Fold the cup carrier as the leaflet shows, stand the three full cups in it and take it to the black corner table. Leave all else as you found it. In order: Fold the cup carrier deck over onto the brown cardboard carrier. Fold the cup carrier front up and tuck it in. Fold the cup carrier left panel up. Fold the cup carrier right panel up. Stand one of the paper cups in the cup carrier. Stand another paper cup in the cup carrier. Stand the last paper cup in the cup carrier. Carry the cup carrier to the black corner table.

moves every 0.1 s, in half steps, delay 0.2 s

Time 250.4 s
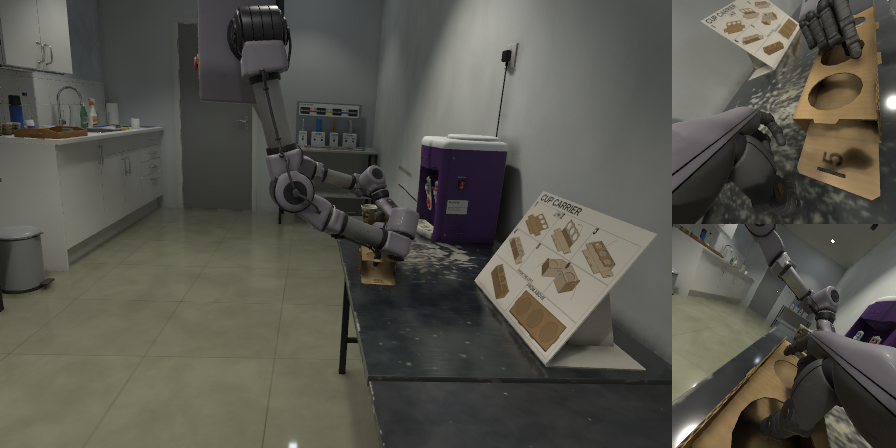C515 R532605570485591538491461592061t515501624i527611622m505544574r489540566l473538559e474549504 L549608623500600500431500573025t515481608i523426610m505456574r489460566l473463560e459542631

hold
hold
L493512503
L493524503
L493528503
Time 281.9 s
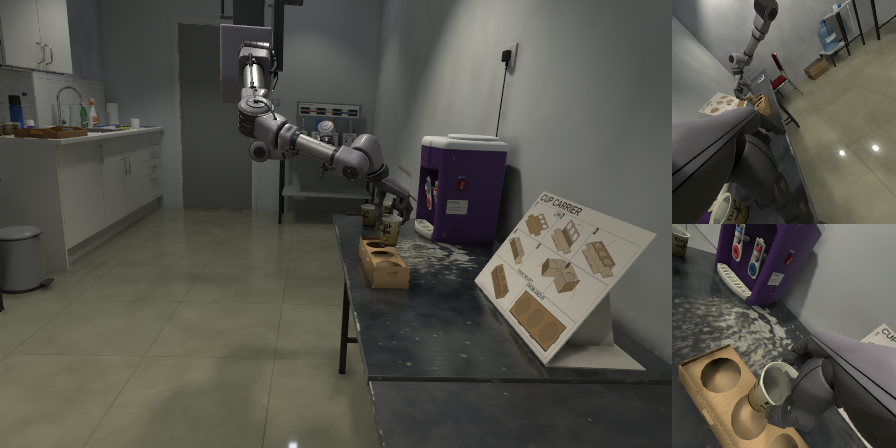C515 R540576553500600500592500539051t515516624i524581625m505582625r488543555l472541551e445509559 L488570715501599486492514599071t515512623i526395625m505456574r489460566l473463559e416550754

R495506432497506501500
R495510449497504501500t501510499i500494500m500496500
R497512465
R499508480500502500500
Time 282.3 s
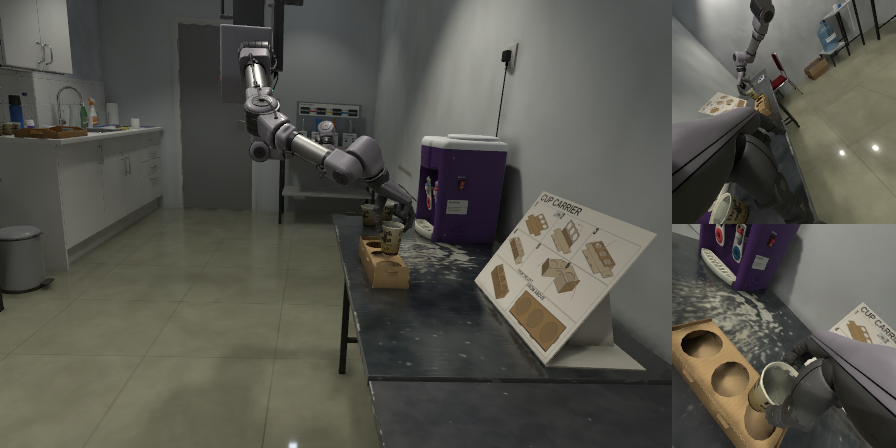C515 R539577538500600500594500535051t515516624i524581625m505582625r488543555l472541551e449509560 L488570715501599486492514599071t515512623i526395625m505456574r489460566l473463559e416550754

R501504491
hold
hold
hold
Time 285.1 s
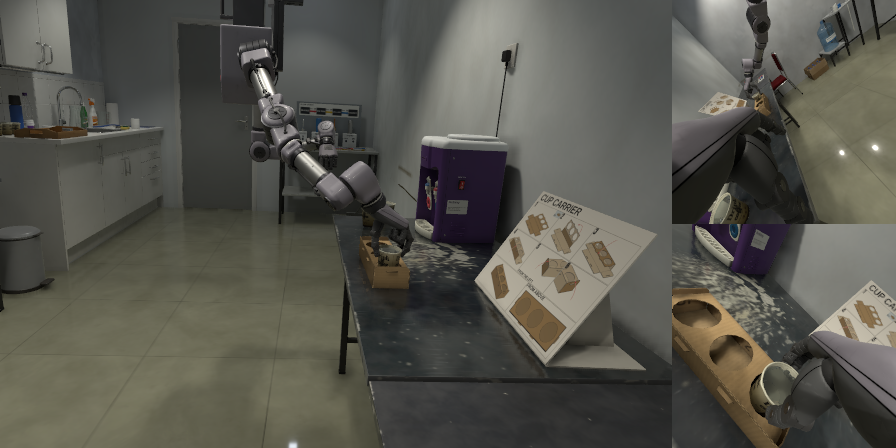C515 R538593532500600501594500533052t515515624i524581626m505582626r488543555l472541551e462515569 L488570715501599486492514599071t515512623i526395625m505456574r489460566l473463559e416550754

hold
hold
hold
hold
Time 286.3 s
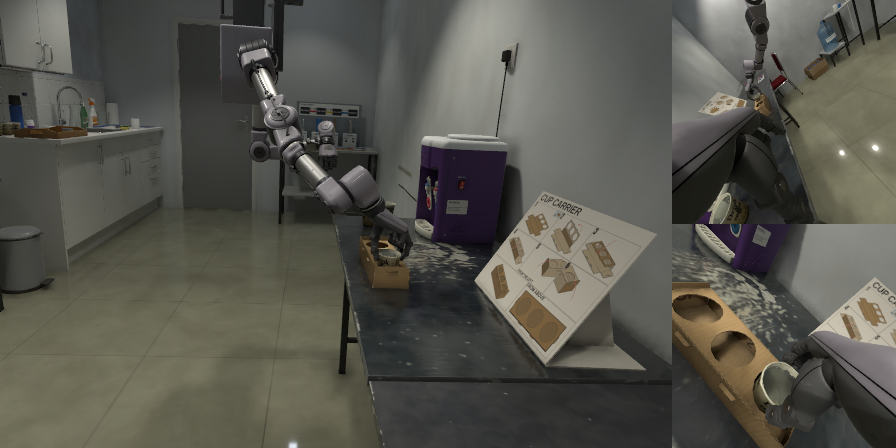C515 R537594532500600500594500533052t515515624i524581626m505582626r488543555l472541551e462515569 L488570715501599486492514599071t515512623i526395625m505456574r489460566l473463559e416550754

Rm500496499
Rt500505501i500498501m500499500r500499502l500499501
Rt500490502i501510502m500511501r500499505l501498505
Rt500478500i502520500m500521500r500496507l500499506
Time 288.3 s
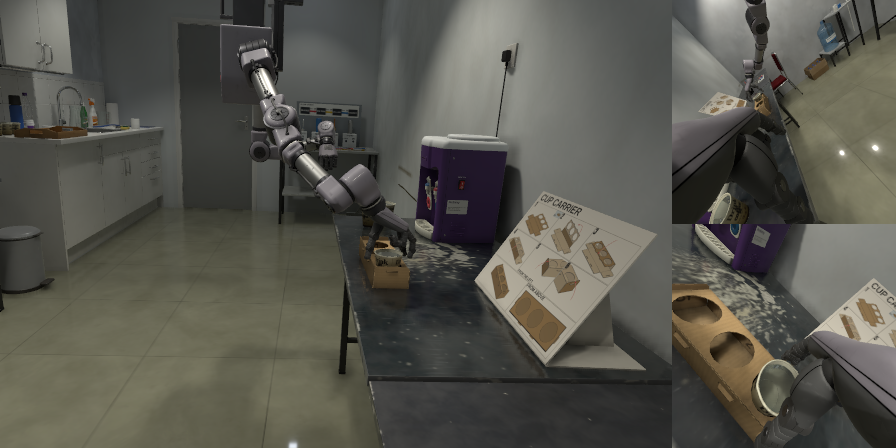C515 R538593532500600500594500533096t515488623i526602626m505607625r489540566l473538559e461515569 L488570715501599486492514599071t515512623i526395625m505456574r489460566l473463559e416550754

R500490500
R501478498
R500466500
R498456499
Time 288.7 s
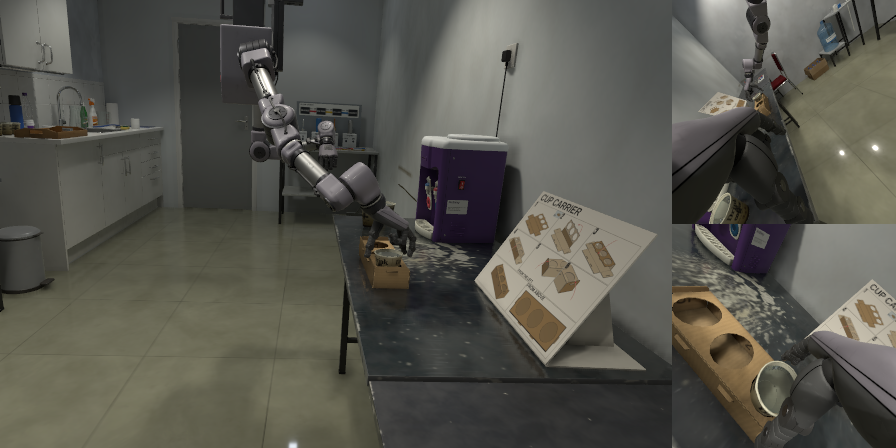C515 R538592532500600500594500533096t515488623i526602626m505607625r489540566l473538559e460515568 L488570715501599486492514599071t515512623i526395625m505456574r489460566l473463559e416550754

R499450502
R501454510500498500500
R501460524500494500500
R499474549500486500500
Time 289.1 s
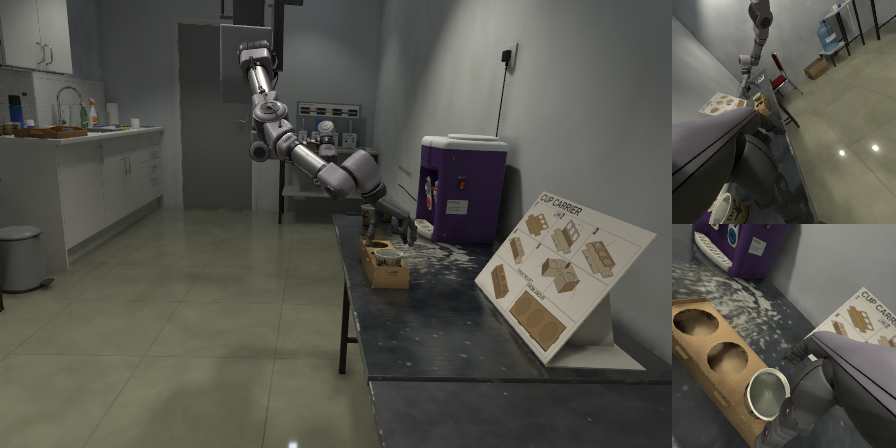C515 R537584532500600500594500533096t515488623i526602626m505607625r489540566l473538559e454512563 L488570715501599486492514599071t515512623i526395625m505456574r489460566l473463559e416550754

R499488574500480500500
R500496598502474501500
R501500608503472499500
R501500611503470499500
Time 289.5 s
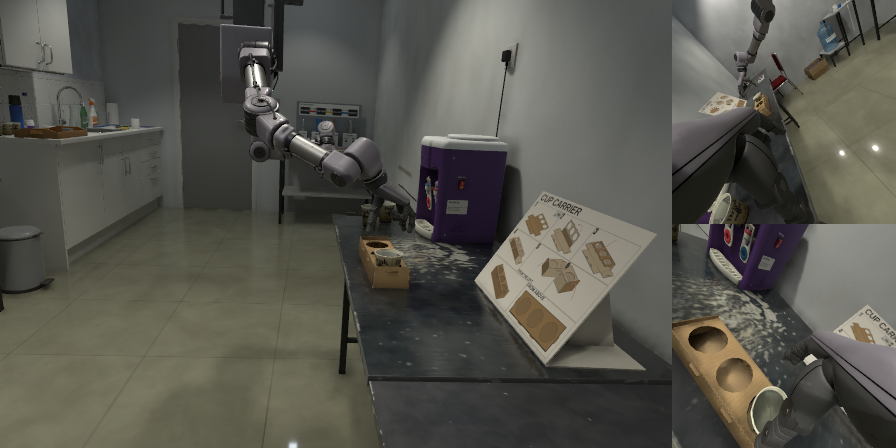C515 R537578541500600499591500541096t515488623i526602626m505607625r489540566l473538559e447509560 L488570715501599486492514599071t515512623i526395625m505456574r489460566l473463559e416550754

R500500613500468500500
R501500615500468500500
R500500613502470501500
R499500614502470501500
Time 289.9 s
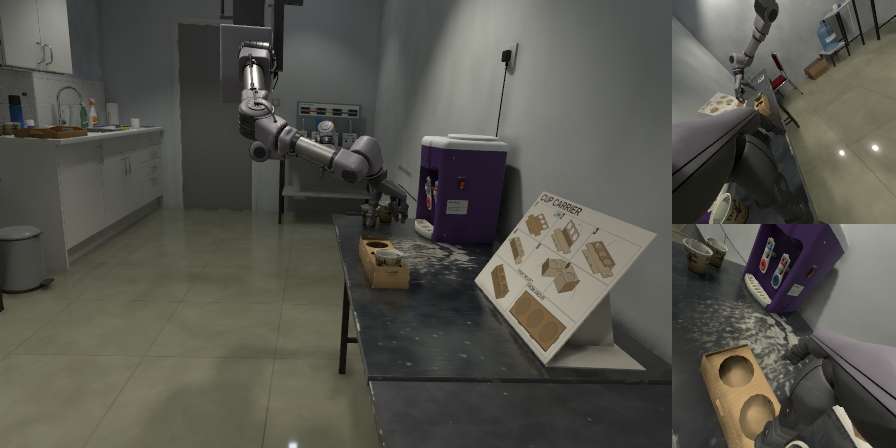C515 R537578567500600499579500561096t515488623i526602626m505607625r489540566l473538559e444513562 L488570715501599486492514599071t515512623i526395625m505456574r489460566l473463559e416550754

R503500612503470499500
R502500614503470499500
R502498614502470501500
R500500613500470500500
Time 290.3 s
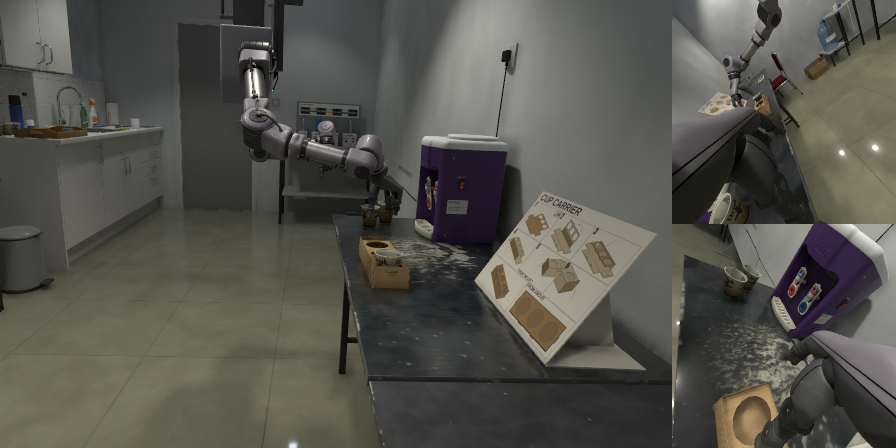C515 R537578590500600500564500577096t515488623i526602626m505607625r489540566l473538559e447522569 L488570715501599486492514599071t515512623i526395625m505456574r489460566l473463559e416550754

R501500615500468500500
R500500613500468500500
R502498614502470501500
R501498611502470501500
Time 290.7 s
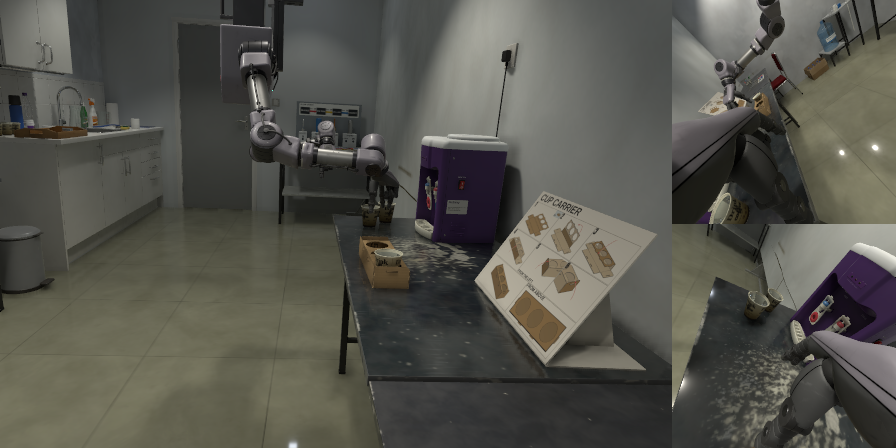C515 R537578614500600499546500589096t515488623i526602626m505607625r489540566l473538559e452532582 L488570715501599486492514599071t515512623i526395625m505456574r489460566l473463559e416550754

R499500614502470501500
R499500614500470500500
R500500613500470500500
R501498611500470500500
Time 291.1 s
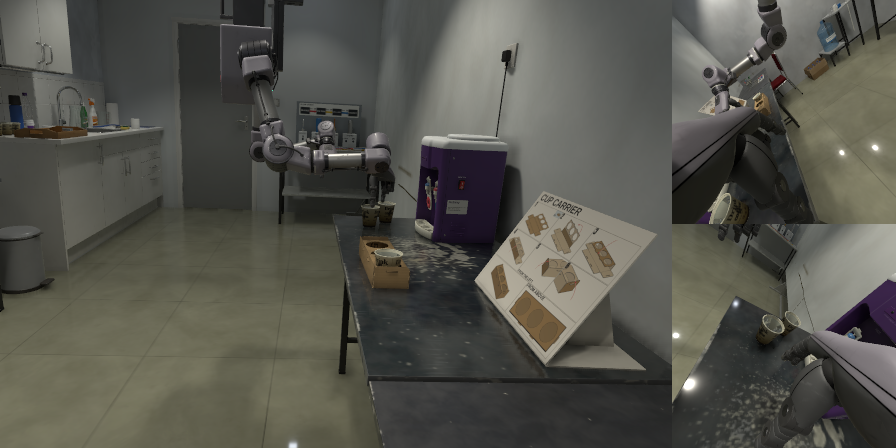C515 R537578637500600500526500597096t515488623i526602626m505607625r489540566l473538559e459540599 L488570715501599486492514599071t515512623i526395625m505456574r489460566l473463559e416550754

R502500614500468500500
R500500613502470501500
R500502613502470501500
R500510598500474500500
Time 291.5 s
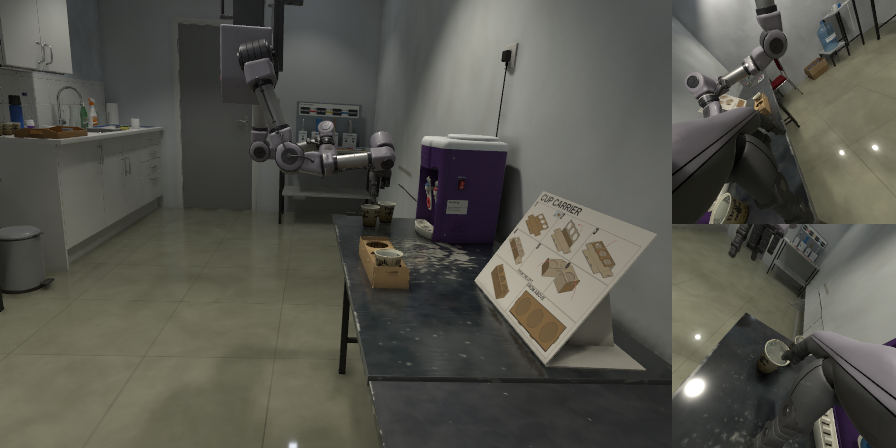C515 R537578657500600499507500600096t515488623i526602626m505607625r489540566l473538559e464543614 L488570715501599486492514599071t515512623i526395625m505456574r489460566l473463559e416550754

R501520582500478500500
R500522555500486500500
R501516532500492500500
R501510510
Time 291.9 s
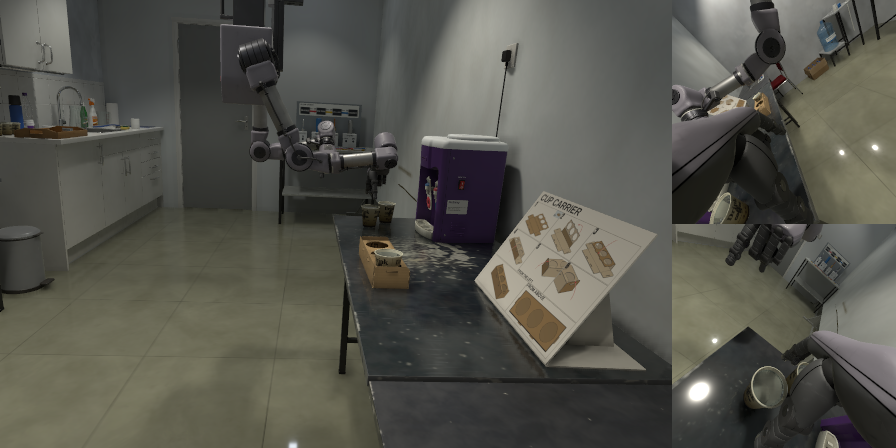C515 R537581679500600500486500599096t515488623i526602626m505607625r489540566l473538559e470542635 L488570715501599486492514599071t515512623i526395625m505456574r489460566l473463559e416550754

hold
hold
hold
hold
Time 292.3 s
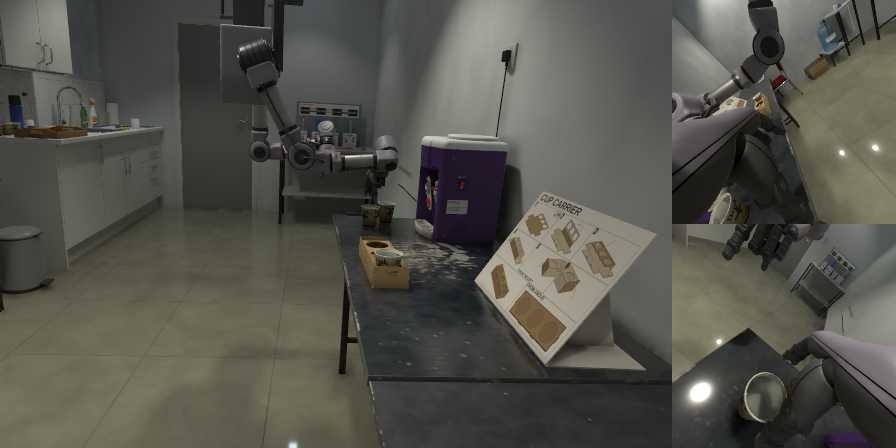C515 R537582681500600500484500599096t515488623i526602626m505607625r489540566l473538559e470542636 L488570715501599486492514599071t515512623i526395625m505456574r489460566l473463559e416550754

R500500500
hold
hold
hold
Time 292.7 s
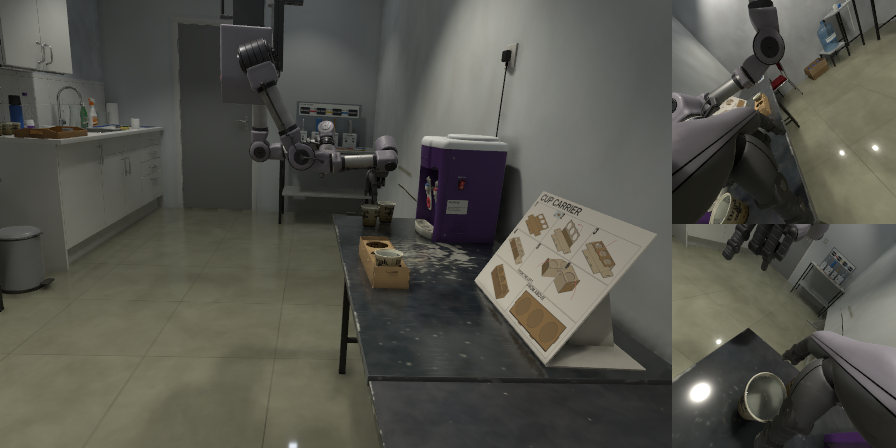C515 R537582681500600500484500599096t515488623i526602625m505607625r489540566l473538559e470542636 L488570715501599486492514599071t515512623i526395625m505456574r489460566l473463559e416550754

hold
hold
hold
hold
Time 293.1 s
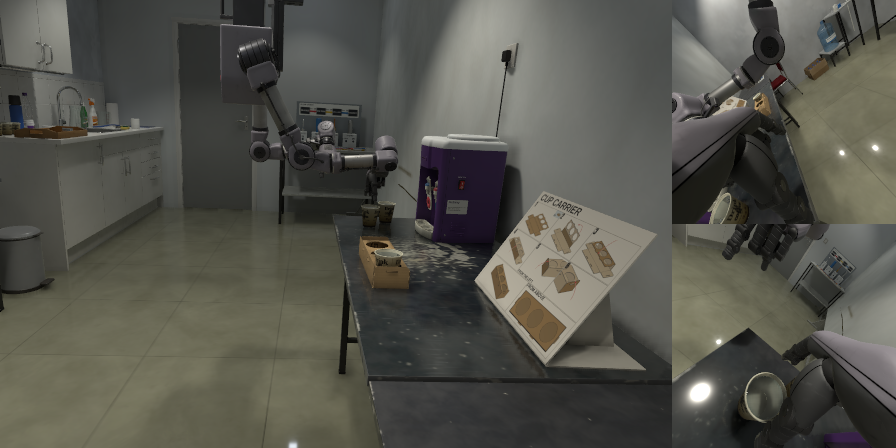C515 R537582681500600500485500599096t515488623i526602625m505607625r489540566l473538559e470542636 L488570715501599486492514599071t515512623i526395625m505456574r489460566l473463559e416550754

hold
hold
hold
hold
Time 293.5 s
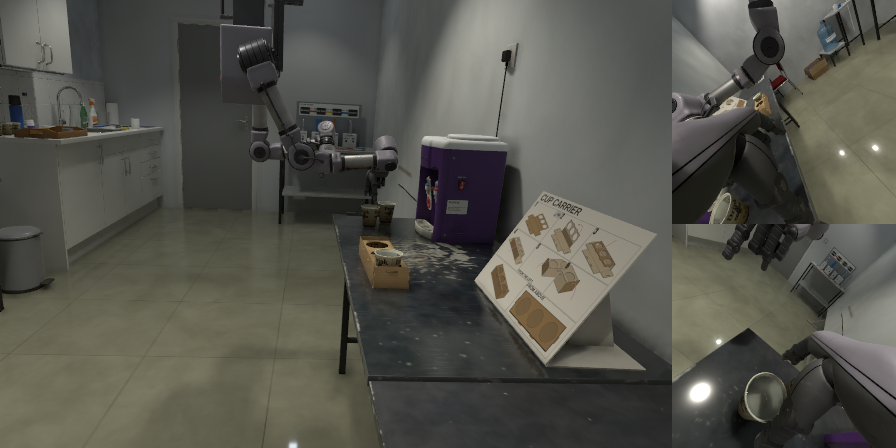C515 R537582681500600500485500599096t515488623i526602625m505607625r489540566l473538559e470542636 L488570715501599486492514599071t515512623i526395625m505456574r489460566l473463559e416550754

hold
hold
hold
hold
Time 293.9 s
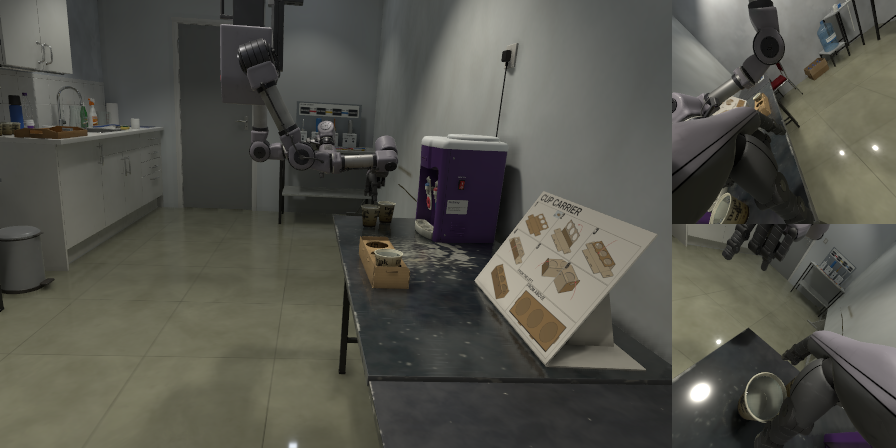C515 R537582681500600500485500599096t515488623i526602625m505607625r489540566l473538559e470542636 L488570715501599486492514599071t515512623i526395625m505456574r489460566l473463559e416550754

hold
hold
hold
hold
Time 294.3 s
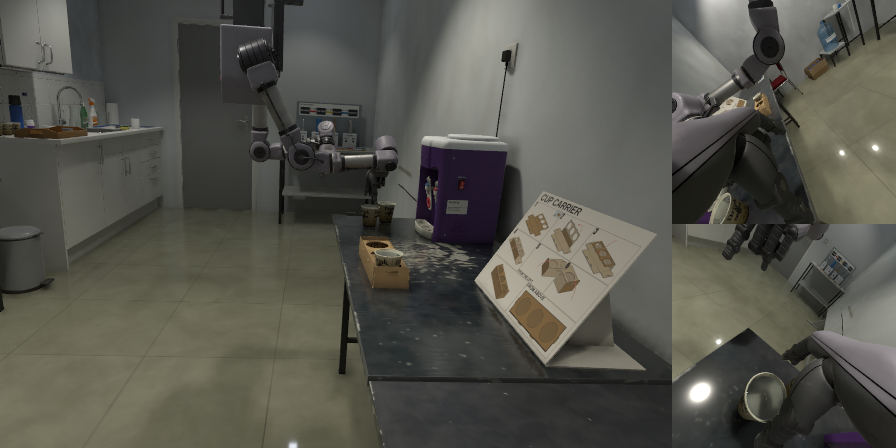C515 R537582681500600500485500599096t515488623i526602625m505607625r489540566l473538559e470542636 L488570715501599486492514599071t515512623i526395625m505456574r489460566l473463559e416550754

hold
hold
hold
hold
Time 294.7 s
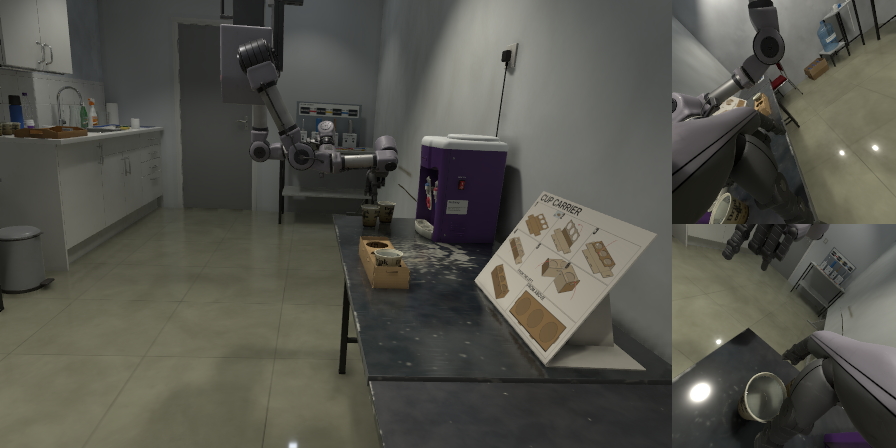C515 R537582681500600500485500599096t515488623i526603625m505607625r489540566l473538559e470542636 L488570715501599486492514599071t515512623i526395625m505456574r489460566l473463559e416550754

hold
hold
hold
hold
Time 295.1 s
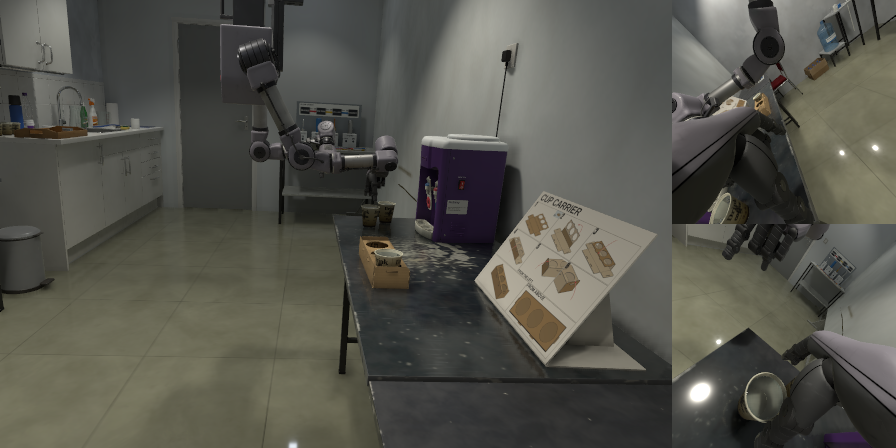C515 R537582681500600500485500599096t515488623i526603625m505607625r489540566l473538559e470542636 L488570715501599486492514599071t515512623i526395625m505456574r489460566l473463559e416550754

hold
hold
hold
hold
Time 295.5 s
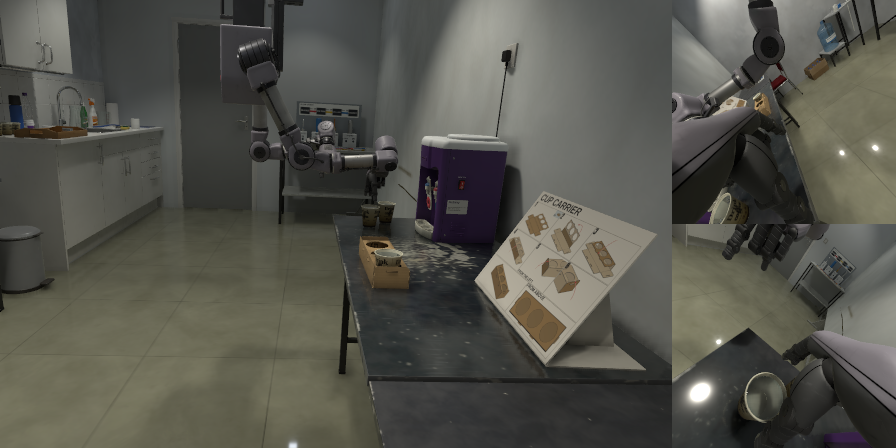C515 R537582681500600500485500599096t515488623i526603625m505607625r489540566l473538559e470542636 L488570715501599486492514599071t515512623i526395625m505456574r489460566l473463559e416550754

hold
hold
hold
hold
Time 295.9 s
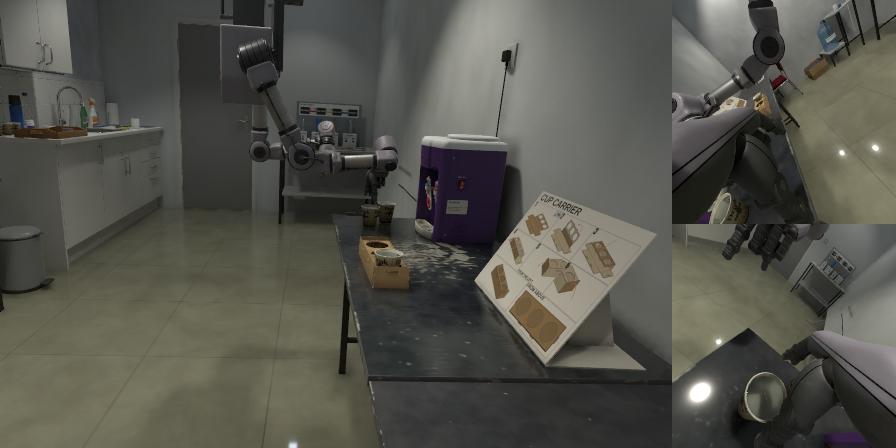C515 R537582681500600500485500599096t515488623i526603625m505607625r489540566l473538559e470542636 L488570715501599486492514599071t515512623i526395625m505456574r489460566l473463559e416550754

hold
hold
hold
hold
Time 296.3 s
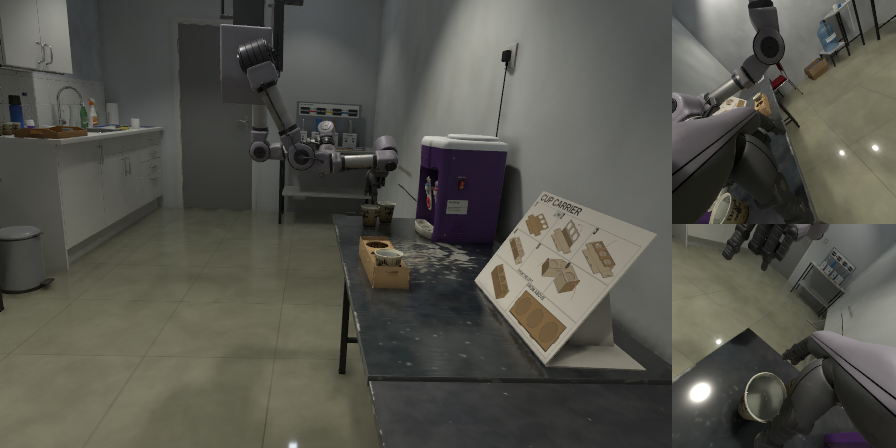C515 R537582681500600500485500599096t515488623i526603625m505607625r489540566l473538559e470542636 L488570715501599486492514599071t515512623i526395625m505456574r489460566l473463559e416550754

hold
hold
hold
hold
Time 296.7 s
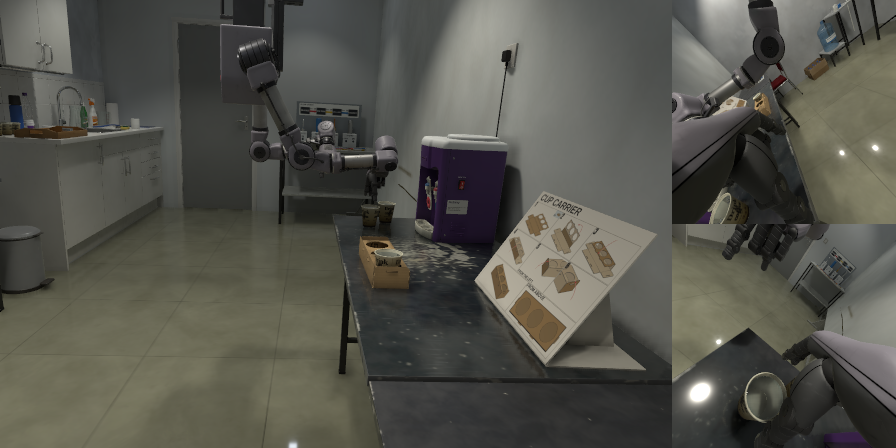C515 R537582681500600500485500599096t515488623i526603625m505607625r489540566l473538559e470542636 L488570715501599486492514599071t515512623i526395625m505456574r489460566l473463559e416550754

hold
R500504500t500505501i500501500m500499500
R500512500t500510502i500497500m500496500
R499528502t500513501i499493500m500492500
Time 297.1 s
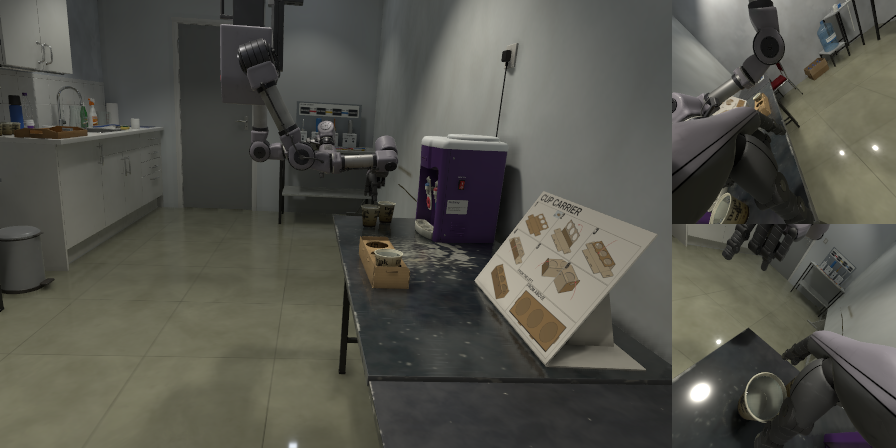C515 R537582681500600500485500599096t515488623i526603625m505607625r489540566l473538559e470542636 L488570715501599486492514599071t515512623i526395625m505456574r489460566l473463559e416550754

R499542502t500513501i499490500m500490500
R499550502t500512500i499490500m500489500
R500548500t500511500i499490500m500489500
R500534500t500511500i499489500m500489500
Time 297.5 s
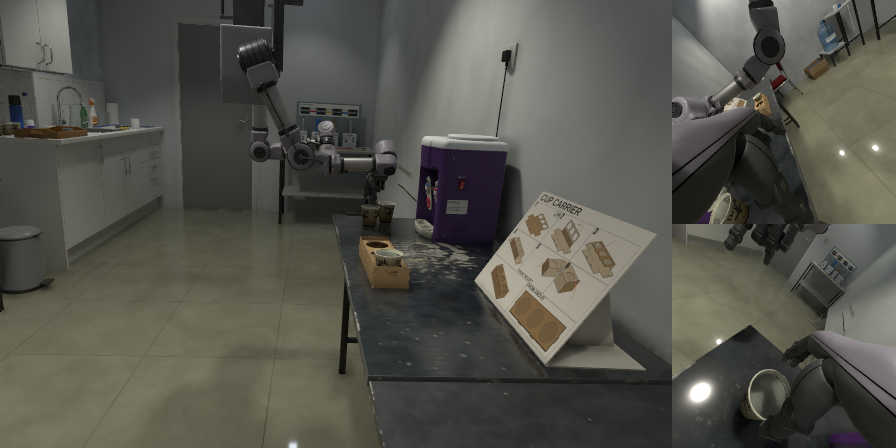C515 R537587682500600500485500599082t515501624i525596625m505599625r489540566l473538559e470542636 L488570715501599486492514599071t515512623i526395625m505456574r489460566l473463559e416550754

R502520501t501500500i499489500m500489500
Rt500501500i500499500m500497500
Rt500507500i500498500l500500499
Rt500513500i500498500m500499500r500500497l500500497
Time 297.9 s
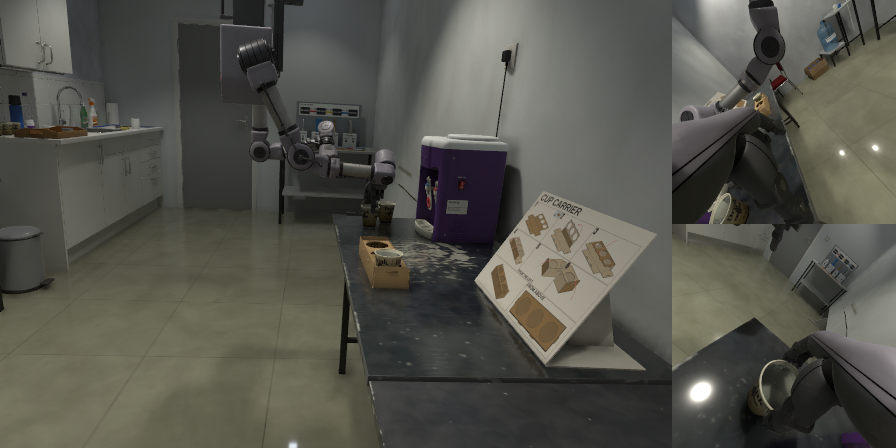C515 R537595682500600500485500599063t515507624i524585625m505585625r489540566l473538559e470542636 L488570715501599486492514599071t515512623i526395625m505456574r489460566l473463559e416550754

Rt500515499i500495500m500497499
Rr500500497
Rt501513499m500495500r500500497l500500498
Ri499493500m500495500l500500498
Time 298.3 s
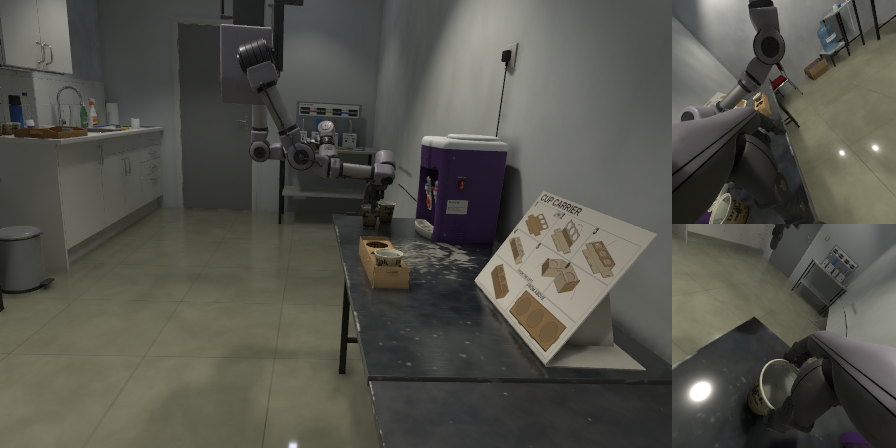C515 R538595682500600500485500599060t515511624i524586625m505586625r489540563l473538557e470542636 L488570715501599486492514599071t515512623i526395625m505456574r489460566l473463559e416550754

Rt501512499r500500497l500500498
Rt501512499m500495499r500501497l500500498
hold
Rt501512499i499493500r500501497l500501498
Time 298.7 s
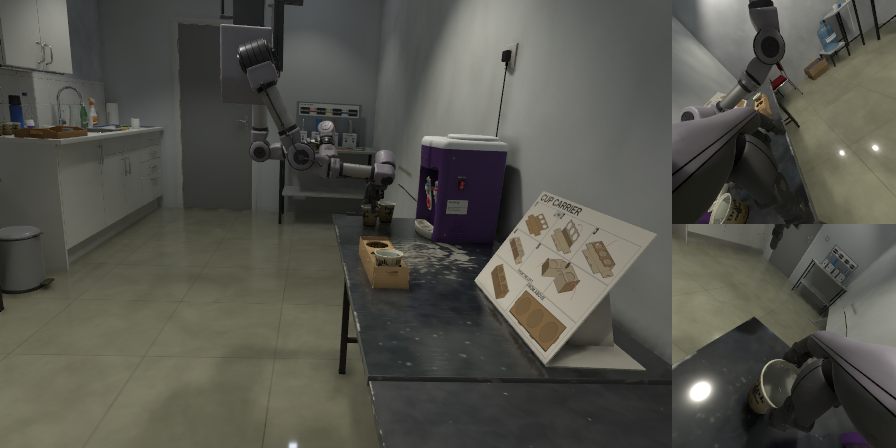C515 R538595682500600500485500599058t515512624i524585625m505586625r489540560l473538555e470542636 L488570715501599486492514599071t515512623i526395625m505456574r489460566l473463559e416550754

hold
hold
Rt501512499m500495500r500501499l500501498
hold
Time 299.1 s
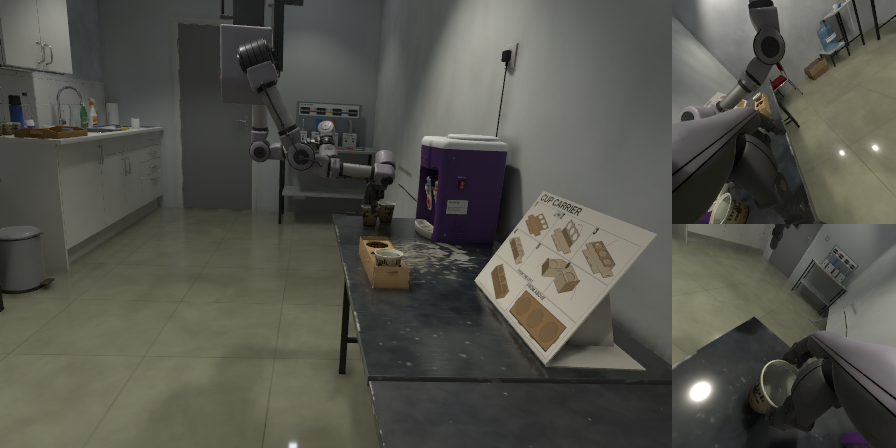C515 R538595682500600500485500599056t514514624i524584626m505585625r488542557l473539553e470542636 L488570715501599486492514599071t515512623i526395625m505456574r489460566l473463559e416550754

hold
hold
R498496499
R498486499
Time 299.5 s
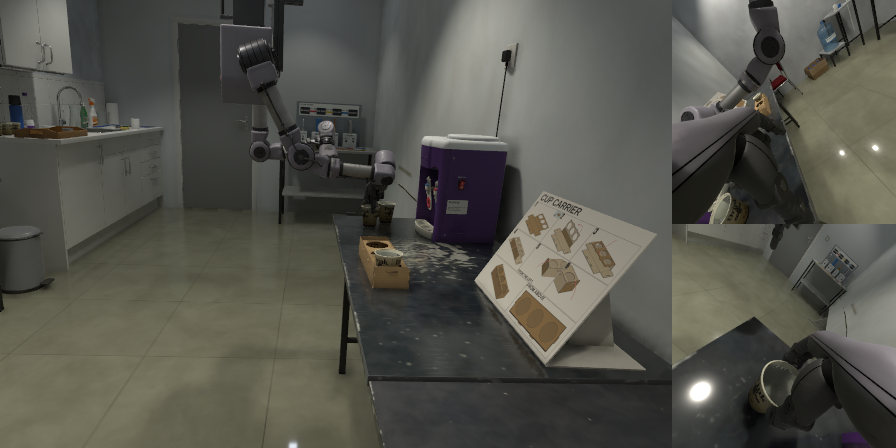C515 R538595682500600500485500599054t514514624i524583626m505584625r488543556l472540551e470542636 L488570715501599486492514599071t515512623i526395625m505456574r489460566l473463559e416550754

R501468498t501512498i499493499m500495499l500501500
R502448497
R500436488500502500500
R499434476500506500500
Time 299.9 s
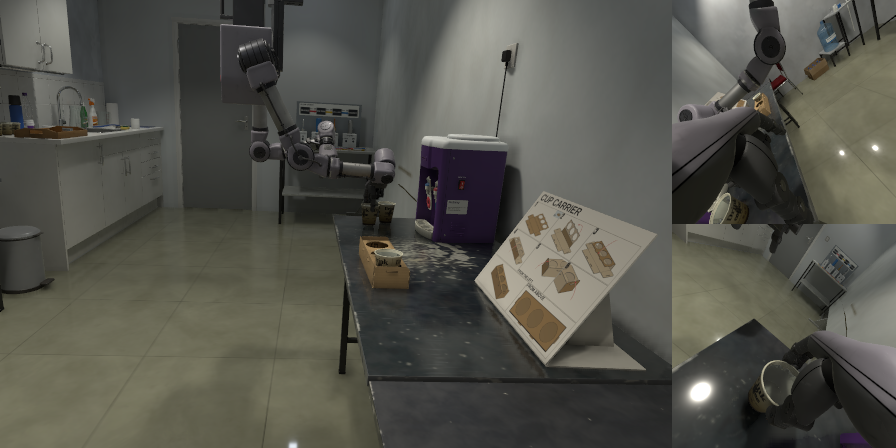C515 R537591682500600500485500599053t515516624i524583625m505584625r488543556l472540551e470542636 L488570715501599486492514599071t515512623i526395625m505456574r489460566l473463559e416550754

R500444460500510500500
R500456445502514501500
R500474428502518501500
R498488412500522500500
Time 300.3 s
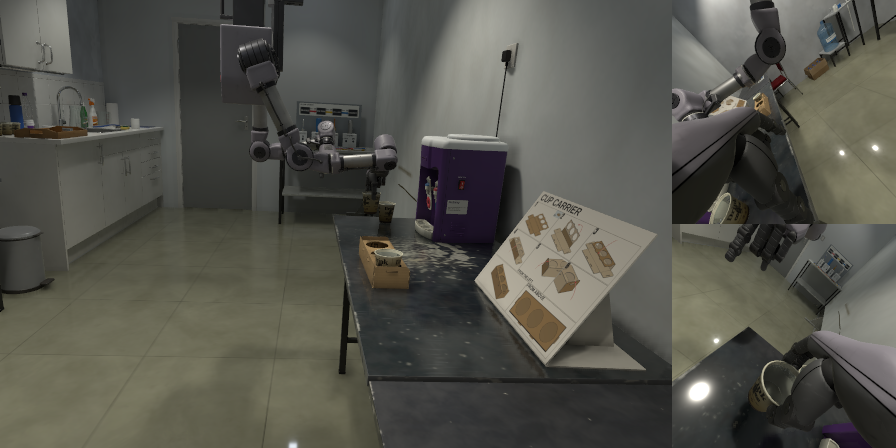C515 R537580677501600500488500599051t515516624i524582625m505583625r488543556l472540551e469543632 L488570715501599486492514599071t515512623i526395625m505456574r489460566l473463559e416550754

R498496401500526500500t501511499i499493500m500494500
R499500396500526500500
R501500393500528500500
R499500392499528502500
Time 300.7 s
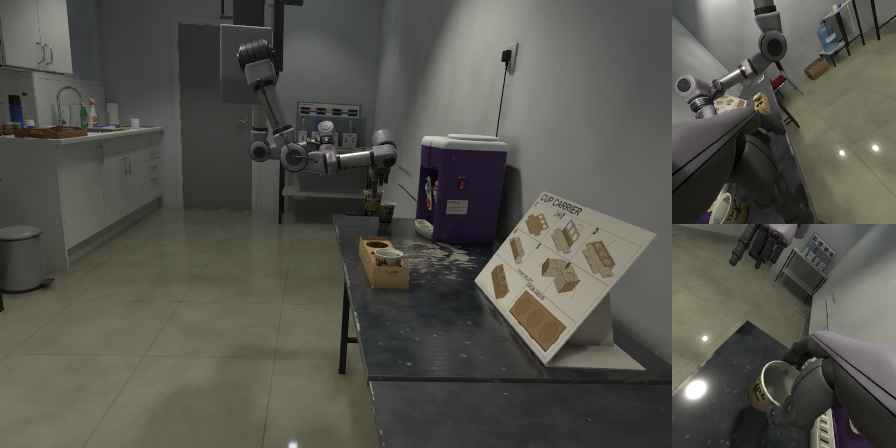C515 R537576658500600500506500600051t514516624i524582625m505583625r488543556l472540551e464542612 L488570715501599486492514599071t515512623i526395625m505456574r489460566l473463559e416550754

R498500394499528502500m500495499
R498500394500528500500t501509499i500494500m500496499
R498500394500528500500i500495500
R499500392500526500500t501508499
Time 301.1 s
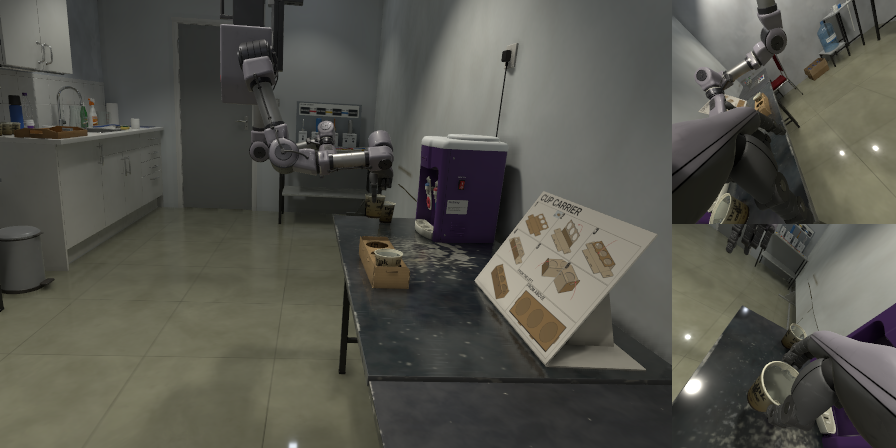C515 R537576638500600500523500597050t514516624i524581626m505582626r488543556l472540551e459539597 L488570715501599486492514599071t515512623i526395625m505456574r489460566l473463559e416550754

R500500395498526499500m500497499l500499501
R500500395498528499500r500500501
R498500391500528500500
R499500389500528500500
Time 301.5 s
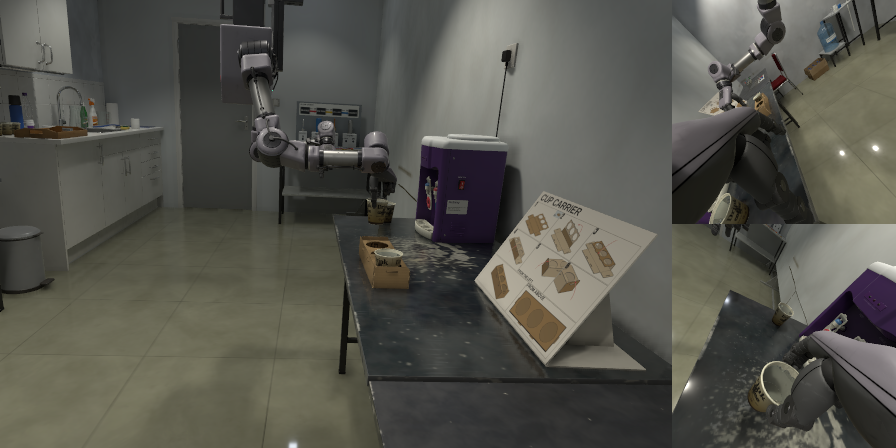C515 R537576616500600500541500591051t515516624i524581626m505582625r488543556l472540551e453531581 L488570715501599486492514599071t515512623i526395625m505456574r489460566l473463559e416550754

R499498392498528499500
R499500392498528499500t501509499m500496499
R499500392500528500500r500500499
R498500394500528500500l500501499
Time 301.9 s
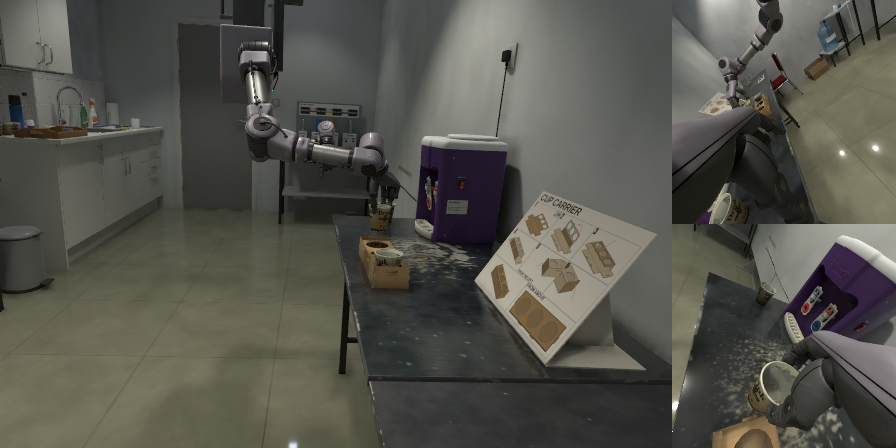C515 R537576591500600500561500579051t515516624i524581626m505582625r488543557l472540552e446519566 L488570715501599486492514599071t515512623i526395625m505456574r489460566l473463559e416550754

R498498401498526499500m500496500
R498500405498524499500
R499504418500520500500
R501508433500518500500
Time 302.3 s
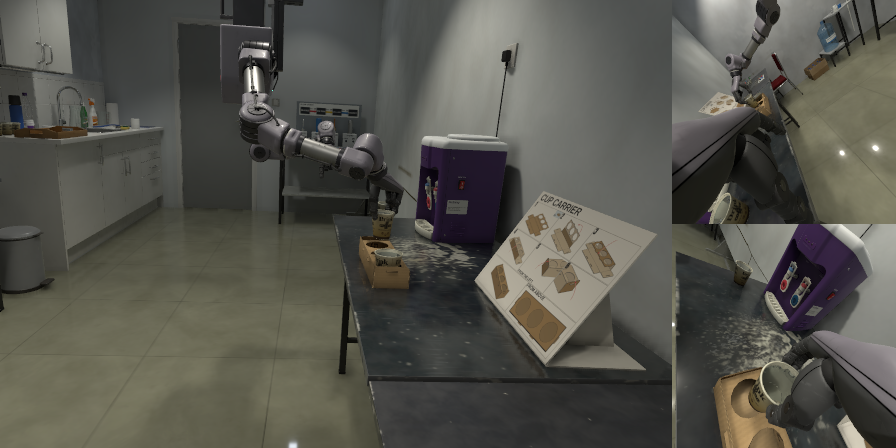C515 R536576572500600500573500568051t515516624i524581626m505582625r488543556l472540551e444513562 L488570715501599486492514599071t515512623i526395625m505456574r489460566l473463559e416550754

R500510452497514501500
R499510468497508501500
R500508481500504500500
R500504493500502500500
